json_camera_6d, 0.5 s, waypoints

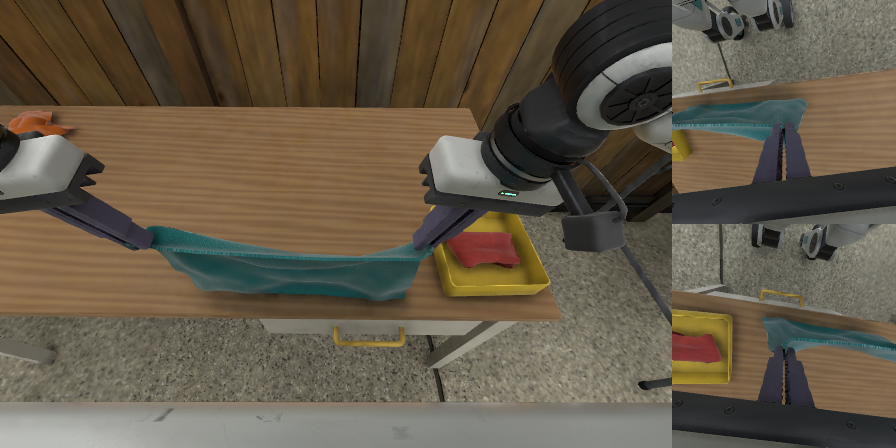R 124 22 400, -20 46 86, -98 -10 -18, 5. L -276 21 400, 20 46 86, -98 9 18, 6. Base. Head 0 55. Camera 1351, 0 -58 -81
{"right": {"position": [0.124, 0.022, 0.400], "rotation": [-0.001, 0.881, -0.474, -0.980, -0.096, -0.175], "gripper": 0.005}, "left": {"position": [-0.276, 0.021, 0.400], "rotation": [-0.003, 0.881, -0.472, -0.979, 0.094, 0.181], "gripper": 0.006}, "base": [0.000, 0.000, 0.000], "head": [0.001, 0.952]}

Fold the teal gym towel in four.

{"right": {"position": [0.125, 0.031, 0.450], "rotation": [-0.002, 0.878, -0.478, -0.980, -0.097, -0.174], "gripper": 0.004}, "left": {"position": [-0.277, 0.031, 0.451], "rotation": [-0.003, 0.879, -0.476, -0.979, 0.094, 0.180], "gripper": 0.004}, "base": [0.001, 0.000, 0.000], "head": [0.001, 0.953]}
